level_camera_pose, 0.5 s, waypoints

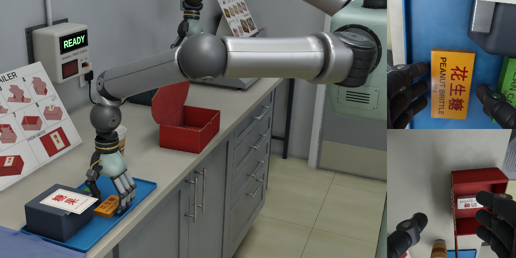R -11 462 1803, -7 97 -25, 94 -2 -34, 56, tips 0 -37 145, 23 36 147, 0 36 147, -23 36 147. L -202 673 1153, 1 100 -1, -92 1 38, 55, tips 0 37 145, 23 -36 147, 0 -36 147, -23 -36 147. Base. Camera 1598, 1 37 93, 100 -2 0
R497616701493597475594498466056t500500500i500500500m500500500r500500500 L450668538501600499408501538055t500500500i500500500m500500500r500500500 B500500500

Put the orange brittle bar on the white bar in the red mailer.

Ri500499500 L450668538501600499408501538028t500487500i500513500m500513500r500513500
